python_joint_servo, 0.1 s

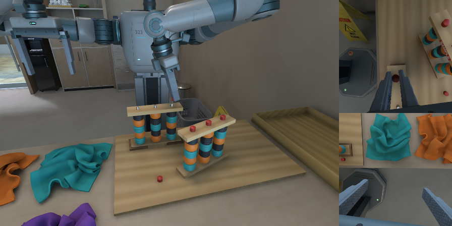R joints 104 68 -77 126 -70 107 -118, 434 -358 312, 0 0 -100, 0 -100 0, 128. L joints 109 18 -102 113 -72 93 14, 476 78 219, -7 27 -96, 97 23 -1, 17. Torso joints 693. Base. Camera 1102 -14 495, -87 10 -48, 11 99 2
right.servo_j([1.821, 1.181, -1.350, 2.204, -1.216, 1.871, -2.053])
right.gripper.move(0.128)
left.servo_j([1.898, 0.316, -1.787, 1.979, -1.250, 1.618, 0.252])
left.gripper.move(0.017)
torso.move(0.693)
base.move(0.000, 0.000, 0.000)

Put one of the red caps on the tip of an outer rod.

left.servo_j([1.892, 0.299, -1.788, 1.965, -1.253, 1.615, 0.256])
left.gripper.move(0.000)
